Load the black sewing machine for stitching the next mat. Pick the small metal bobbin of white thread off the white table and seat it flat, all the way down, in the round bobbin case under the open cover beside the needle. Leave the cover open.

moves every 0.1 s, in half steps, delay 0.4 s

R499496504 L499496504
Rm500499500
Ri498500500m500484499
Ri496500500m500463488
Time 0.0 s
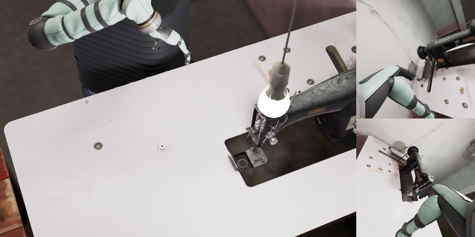C556 R492817518500600500592500460081t513490603i518589604m503590605e404806528 L571797576500600500408500540081t513510603i518411604m503411605e556770659

Ri496500500m501452468
Ri497500500m502463463
Rm502483472
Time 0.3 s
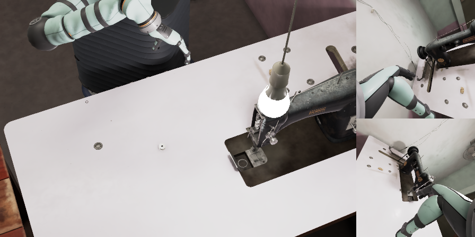C556 R492817518500600500592500460081t513490603i518589604m503589605e404806528 L571797576500600500408500540081t513510603i518411604m503411605e556770659

hold
Rm500498494
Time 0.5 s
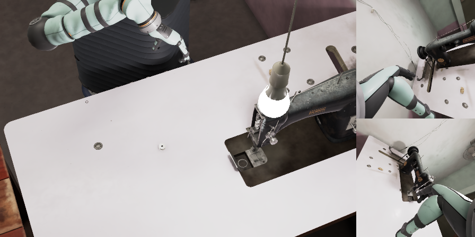C556 R492817518500600500592500460074t513490603i515589604m503563600e404806528 L571797576500600500408500540081t513510603i518411604m503411605e556770659

Rm500500496
R497502497500504500500t500506501i500495501
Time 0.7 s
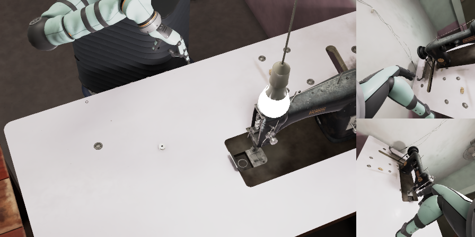C556 R492817518500600500592500460061t513490603i514589604m505538573e404806528 L571797576500600500408500540081t513510603i518411604m503411605e556770659

R493510487501510498500t500511501i500489501
R491524476503514497500t500512501i500488501m500500499
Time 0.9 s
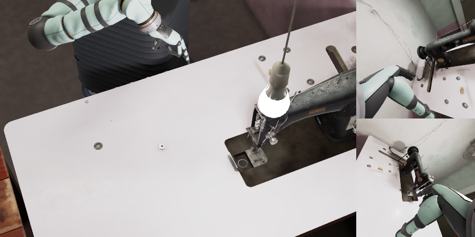C556 R492817518500600500592500460061t513490603i513589604m505537566e404806528 L571797576500600500408500540081t513510603i518411604m503411605e556770659

R486540464506516495500t500513500i500487500
R483554453504520495500t500512500i500487500
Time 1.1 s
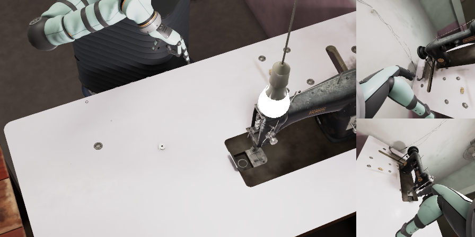C556 R492818517500600500591500459059t513491604i513588604m505537563e404806528 L571797577500600500408500540081t513510603i518411604m503411605e556770659

R483564447503522497500t500512500i500489500
R483568447504524495500t500507500
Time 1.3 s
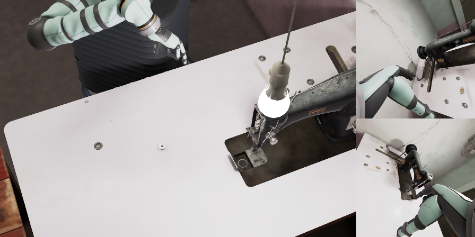C556 R491819515501600500590500456049t513497604i513581605m505537563e403807528 L571797577500600500408500540081t513510603i518411604m503411605e556770659

R482572449504524495500t501520497i501482497m500500498 L499498504
R482574450506524495500t500502500i500498500m499500500
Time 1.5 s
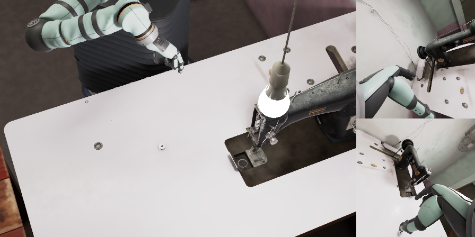C556 R489827509503600503585499448035t513506605i513571605m505537562e400812531 L571797577500600500408500540081t513510603i518411604m503411605e556770659

R483576453506524495500t500504499i500494499m500499500
R484578455504524495500t499494501i499507501m500500501
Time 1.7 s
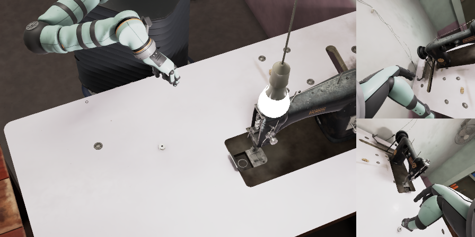C556 R488833504504600504582499443028t513511605i513566605m505537562e399814531 L571797576500600500408500540081t513510603i518411604m503411605e556770659

R484580457504524495500
R486578462503522497500e506546506
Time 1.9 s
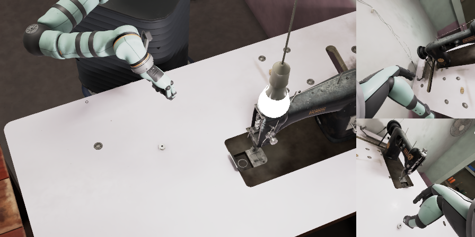C556 R486844497507600507575499433013t513521604i514557604m505537561e397820533 L571797577500600500408500540081t513510603i518411604m503411605e556770659

R489574469503518497500t500498500
R492566479501514496500i500501500
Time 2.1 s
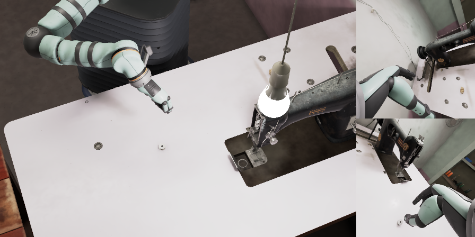C556 R485851493509599508570499429016t513518604i513559605m505536562e397822534 L571797577500600500408500540081t513510603i518411604m503411605e556770659

R494556486501512498500
R496542492501508498500
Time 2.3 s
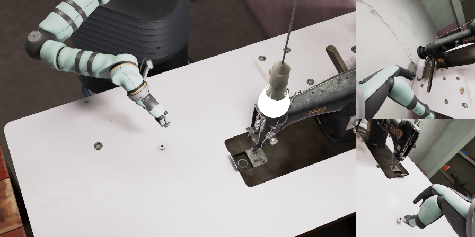C556 R483862487512599509562500421021t512516604i513563605m505536562e397829535 L571797577500600500408500540081t513510603i518411604m503411605e556770659

R497528497
R498514499
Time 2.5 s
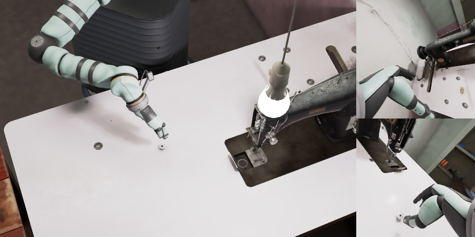C556 R482870484514599509557500418022t512515604i513563605m505537562e398833536 L571797576500600500408500540081t513510603i518411604m503411605e556770659

R499506502
hold
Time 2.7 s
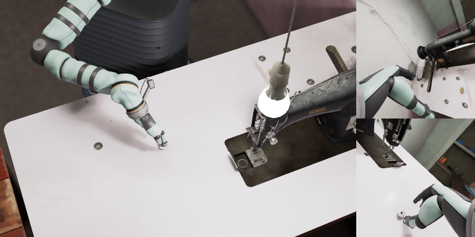C556 R482876483515598510555500416023t512515604i513564605m505537562e399836537 L571797577500600500408500540081t513510603i518411604m503411605e556770659

hold
hold
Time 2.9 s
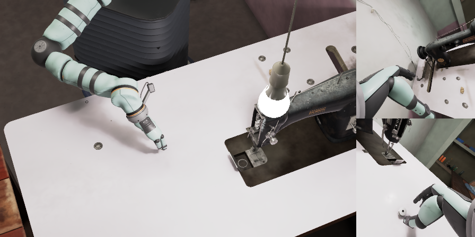C556 R482878482515598509555500416023t512515604i513564605m505537562e399837537 L571797577500600500408500540081t513510603i518411604m503411605e556770659

hold
hold
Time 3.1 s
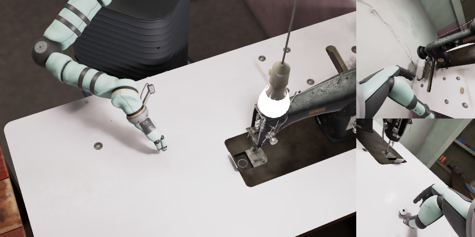C556 R482879482515598509555500416023t512515604i513564605m505537562e399838537 L571797577500600500408500540081t513510603i518411604m503411605e556770659

hold
hold
R497494503
R497492503
R499494504
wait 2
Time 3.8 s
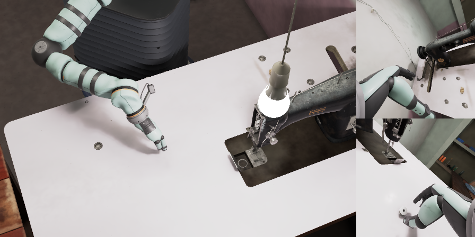C556 R482878482515598509555500416023t512515604i513564605m505537562e399838537 L571797577500600500408500540081t513510603i518411604m503411605e556770659

hold
hold
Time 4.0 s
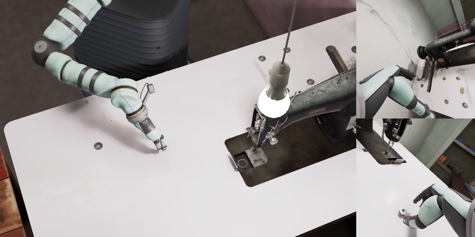C556 R481878483515598509555500416023t512515604i513564605m505537562e399837538 L571797577500600500408500540081t513510603i518411604m503411605e556770659

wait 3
R503504505t500502500i500499500
R506514508t500505500i500496500
R508522509
R508524507t500504500i500496500
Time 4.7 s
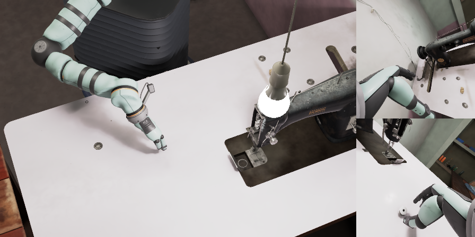C556 R481878483515598509555500416023t512515604i513564605m505537562e399837538 L571797577500600500408500540081t513510603i518411604m503411605e556770659

R505520506t500504500i500496500
R501514504i500496500
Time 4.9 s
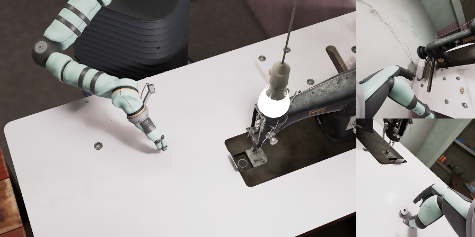C556 R482879483515598509554500416022t513515604i513564605m505537562e399838538 L571797577500600500408500540081t513510603i518411604m503411605e556770659

Rt500504500i500496500
R499498502t500504500i500496500
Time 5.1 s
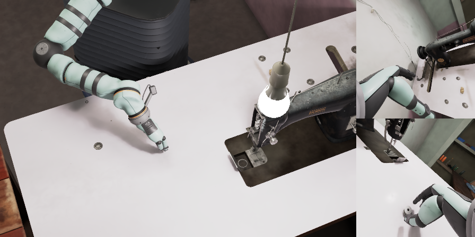C556 R483883484515598509555500416017t513519604i513560605m505537562e400840538 L571797577500600500408500540081t513510603i518411604m503411605e556770659

Rt500504500i500496500
Rt500504500i500496500
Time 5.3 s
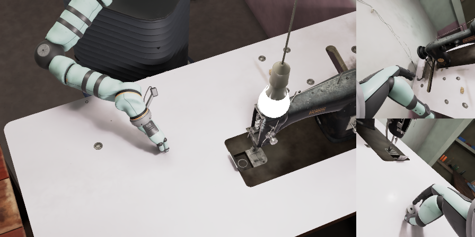C556 R484885484515598509555500416014t513521604i513559605m505537562e400841538 L571797576500600500408500540081t513510603i518411604m503411605e556770659

Rt500504500i500495500
Rt500502499i500497499
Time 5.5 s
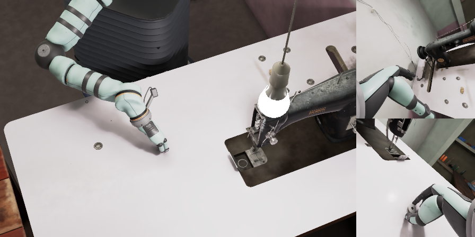C556 R483885484515598509555500416012t513522604i513557605m505537562e400842538 L571797577500600500408500540081t513510603i518411604m503411605e556770659

Rt501506498i501494498m500500498
Rm500500497
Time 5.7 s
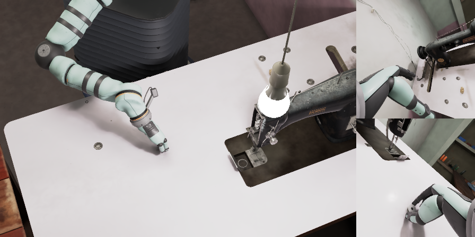C556 R484885484515598509555500416009t513524604i513555605m505537562e400842538 L571797577500600500408500540081t513510603i518411604m503411605e556770659

Rt501508498i501494498
Rt500507499m500500497
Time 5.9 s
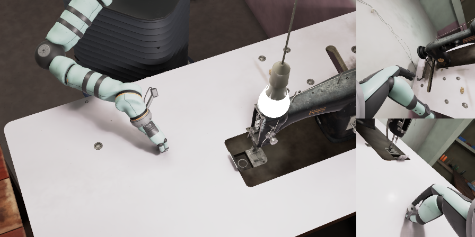C556 R484885484515598509555500416008t513524605i513554606m505537562e400842538 L571797577500600500408500540081t513510603i518411604m503411605e556770659

Rm500500497
hold
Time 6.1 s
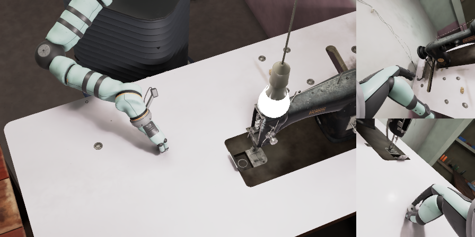C556 R484885484515598509555500416008t513524604i513553605m505537561e400842538 L571797577500600500408500540081t513510603i518411604m503411605e556770659

R499496502
R502484501m500500497
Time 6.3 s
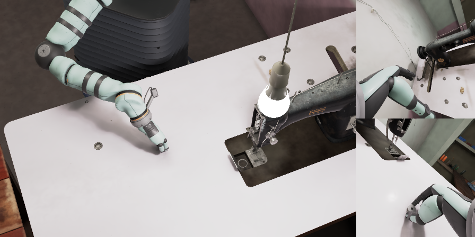C556 R484885484515598509555500416007t513525604i513553605m505537559e400842538 L571797577500600500408500540081t513510603i518411604m503411605e556770659

R507468498
R528454492t501505498i500496499
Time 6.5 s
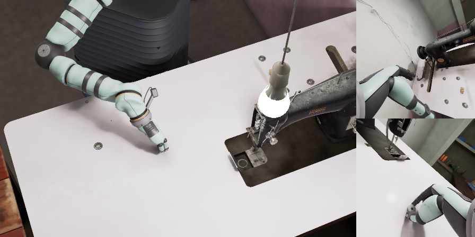C556 R484885484515598509555500416007t513525604i513553605m505537557e400842538 L571797577500600500408500540081t513510603i518411604m503411605e556770659

R548448486t501504499m500500501
R568452477
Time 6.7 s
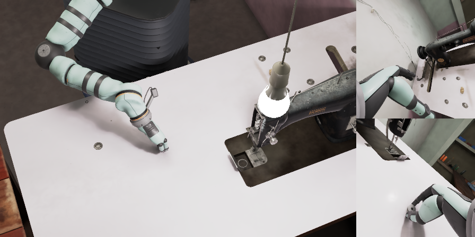C556 R484884484515598509555500416007t513525605i513553605m505537557e400841538 L571797576500600500408500540081t513510603i518411604m503411605e556770659

R584460473m500500502e576480444
R592468472e585488449
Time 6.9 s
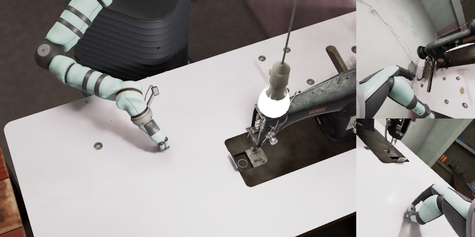C556 R485881483515598509554500416007t512525605i513553605m505537555e401840537 L571797576500600500408500540081t513510603i518411604m503411605e556770659

R594474473
R594482474t501505499
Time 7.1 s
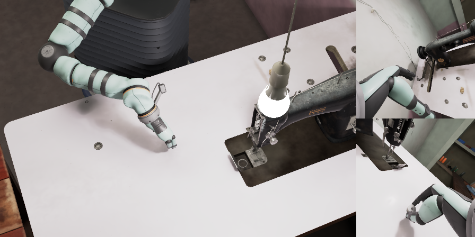C556 R494875480515598510555500416008t513525604i513553605m505537556e408835529 L571797577500600500408500540081t513510603i518411604m503411605e556770659

R595490477t501506499i501495499
R592500480i501494499m500500499
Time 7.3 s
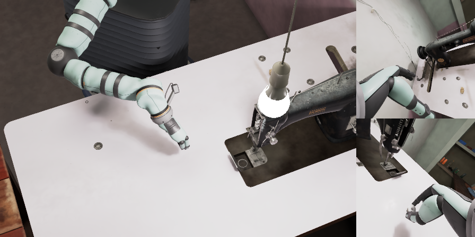C556 R505872477514598510554500416008t513525604i513553605m505537556e417833524 L572797576500600500408500540081t513510603i518411604m503411605e556770659

R586508485t500507498
R576512492i501493498m500501498
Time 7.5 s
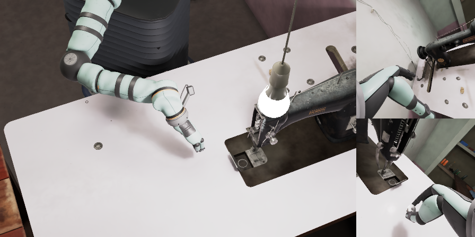C556 R515870474514599510554500416008t513525604i513553605m505537557e427832519 L571797576500600500408500540081t513510603i518411604m503411605e556770659

R561516498
R542518505 L497496503
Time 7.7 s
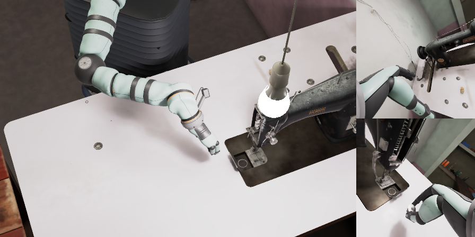C556 R523870471514599510554500416007t513525604i513554605m505537557e433833518 L571797577500600500408500540081t513510603i518411604m503411605e556770659

R525516508
R513508506t501506499i500494499
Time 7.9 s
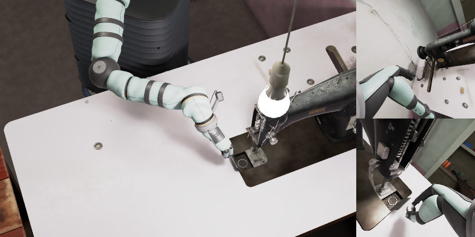C556 R532871470514598510554500416007t513526604i513554605m505537556e443835517 L572797576500600500408500540081t513510603i518411604m503411605e556770659

Rt501504499i500496499m500500501
R501498504
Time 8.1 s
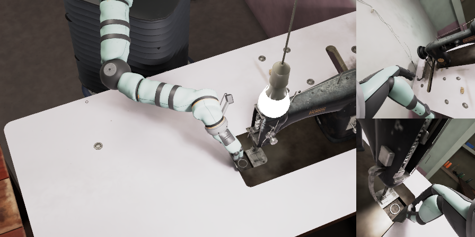C556 R538874469514598510554500416007t512525604i513553605m505538555e451838517 L572797576500600500408500540081t513510603i518411604m503411605e556770659

Rm500499502
hold
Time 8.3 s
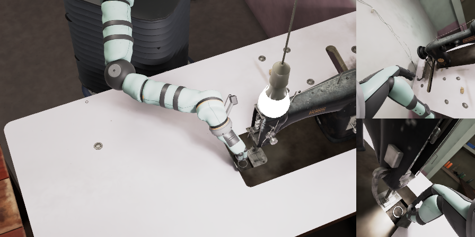C556 R541876470515598509554500416007t512525604i513553605m505538554e454839518 L571797576500600500408500540081t513510603i518411604m503411605e556770659

hold
hold
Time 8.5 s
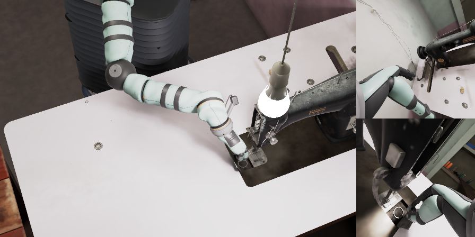C556 R541876470515598509554500416008t513525604i513553605m505538555e454840518 L571797576500600500408500540081t513510603i518411604m503411605e556770659

R503502505
R508508507
R513516506
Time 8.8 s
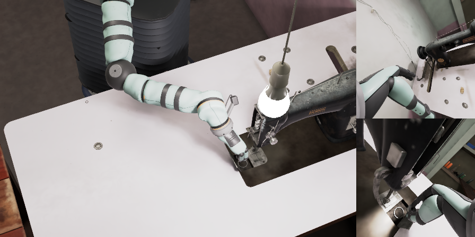C556 R541876470515598509554500416007t513525604i513553605m505537556e454840518 L571797576500600500408500540081t513510603i518411604m503411605e556770659

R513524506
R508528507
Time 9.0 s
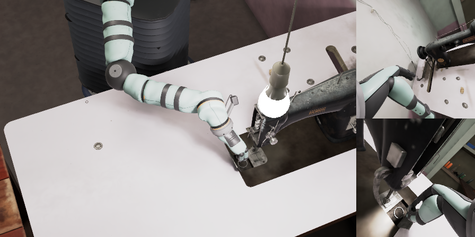C556 R541877470515598509554500416007t513525604i513553605m505537556e455840518 L571797576500600500408500540081t513510603i518411604m503411605e556770659

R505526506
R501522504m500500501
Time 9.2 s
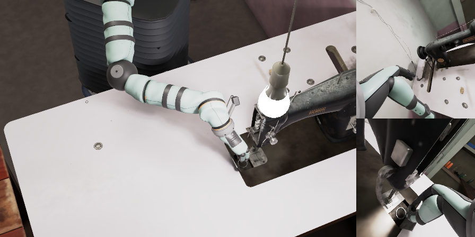C556 R543879470515598509554500416007t513525604i513553605m505537556e456841519 L571797576500600500408500540081t513510603i518411604m503411605e556770659

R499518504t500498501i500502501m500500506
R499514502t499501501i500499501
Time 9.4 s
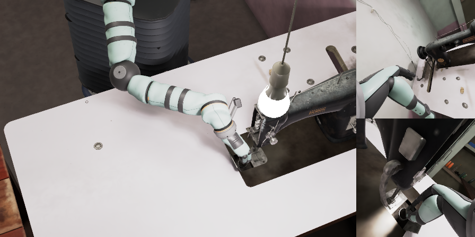C556 R544881471515598509554500416004t513527604i513551605m505537556e457842519 L571797576500600500408500540081t513510603i518411604m503411605e556770659

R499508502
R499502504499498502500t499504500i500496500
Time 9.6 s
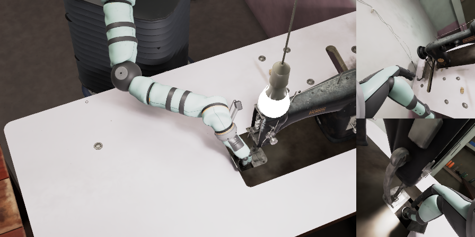C556 R544885471515598509554500416002t513529603i513550604m505537556e458844520 L571797576500600500408500540081t513510603i518411604m503411605e556770659

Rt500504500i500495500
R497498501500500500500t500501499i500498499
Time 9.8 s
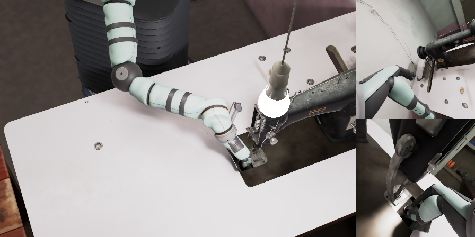C556 R544888471515598509554500416003t513528604i513551605m506536561e458845521 L571797576500600500408500540081t513510603i518411604m503411605e556770659

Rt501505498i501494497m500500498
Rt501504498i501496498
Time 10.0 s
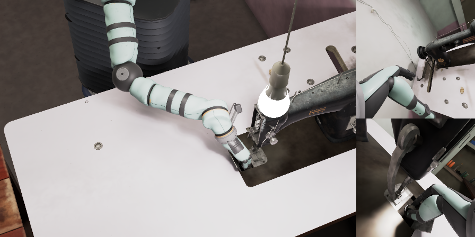C556 R544888471514599509555500416001t513530604i513549605m505536562e459845521 L571797576500600500408500540081t513510603i518411604m503411605e556770659

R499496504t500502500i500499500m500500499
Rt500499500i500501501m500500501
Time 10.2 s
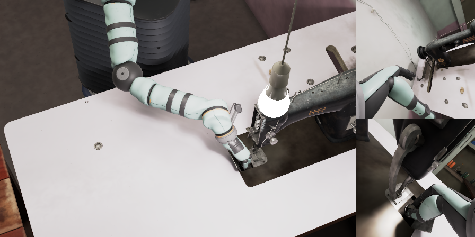C556 R544888471514599509555500417000t513530605i513548606m505536562e459845521 L571797577500600500408500540081t513510603i518411604m503411605e556770659

Rt500498501i500502501
Rt500497500i500502500
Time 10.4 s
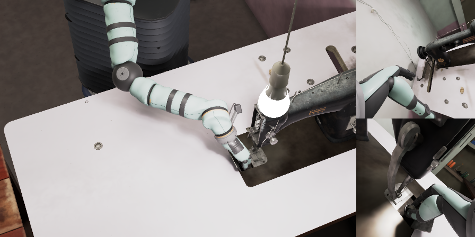C556 R544888471514599509555500416000t513530604i513548605m505537561e459845521 L571797576500600500408500540081t513510603i518411604m503411605e556770659

Rt499496500i499503500
Rt500492500i499508500
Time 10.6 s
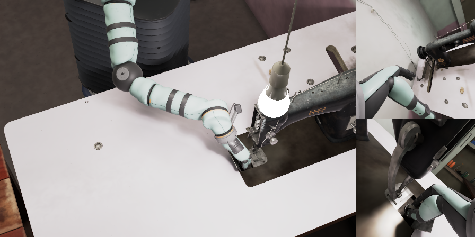C556 R544888471514599509555500416000t513530604i513549605m505537561e458845521 L571797576500600500408500540081t513510603i518411604m503411605e555770659

Rt500486501i499514500
Rt500487500i499515499
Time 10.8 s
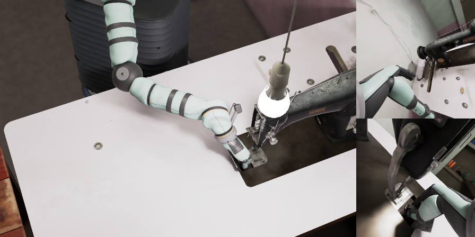C556 R544888471514599509555500416000t513530604i514549606m505537562e458845521 L571797576500600500408500540081t513510603i518411604m503411605e556770659

Rt500494500i500512499
Rt500499500i500502500
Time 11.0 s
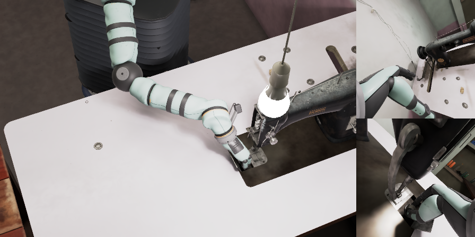C556 R544888471514599509555500416004t513527604i513551605m506537562e458845521 L571797576500600500408500540081t513510603i518411604m503411605e556770659

Ri500501501
R499496502t500502500i500501501
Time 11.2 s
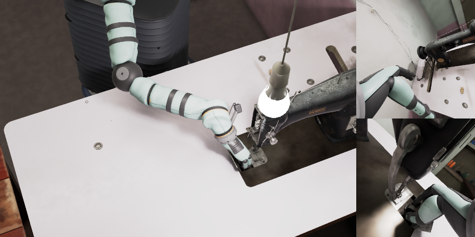C556 R544888471514599509555500416018t513518605i513560605m506537562e458845521 L571797576500600500408500540081t513510603i518411604m503411605e556770659

R499488502t500508499i500494500m500500499
R499478502t501514497i501488498m500500497
